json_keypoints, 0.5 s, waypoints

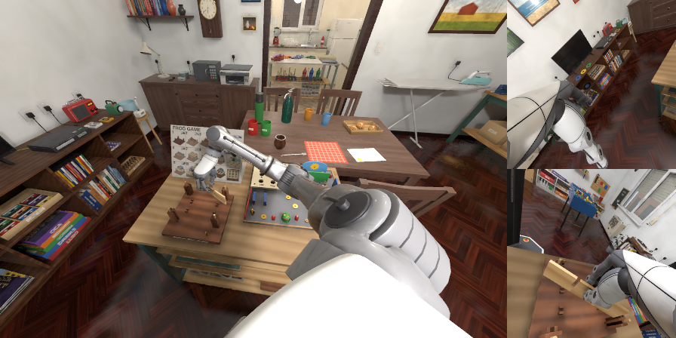R 612 -241 161, -1 4 -100, -17 99 4, 1, tips 17 42 135, 26 59 136, 7 60 136, -11 41 66. L 353 419 492, -1 0 -100, -97 -26 1, 104, tips 9 10 133, 25 -112 135, 6 -113 135, -11 -113 131. Base. Head -42 42. Camera 116 -55 719, 55 -50 -67, -67 -74 0
{"right": {"points": [613.0, -246.2, 281.2, 613.4, -251.5, 160.8, 609.9, -230.7, 161.7], "thumb": [17.1, 41.9, 134.6], "index": [25.9, 58.9, 136.0], "middle": [7.1, 59.6, 135.6], "ring": [-11.3, 41.5, 66.2]}, "left": {"points": [353.6, 419.2, 612.2, 293.1, 403.4, 492.6, 412.7, 435.2, 491.9], "thumb": [8.8, 9.9, 133.1], "index": [24.9, -112.5, 134.8], "middle": [6.5, -112.6, 135.3], "ring": [-11.4, -113.2, 131.3]}, "base": [0.0, 0.0, 0.000], "head": [-0.733, 0.734]}

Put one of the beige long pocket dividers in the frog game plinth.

{"right": {"points": [624.4, -184.7, 237.6, 626.7, -188.3, 117.3, 615.4, -171.8, 118.2], "thumb": [18.9, 56.7, 128.7], "index": [23.9, 50.3, 132.9], "middle": [6.5, 52.9, 132.6], "ring": [-11.3, 42.2, 65.5]}, "left": {"points": [353.5, 420.0, 612.0, 293.1, 404.0, 492.4, 412.7, 435.8, 491.7]}}
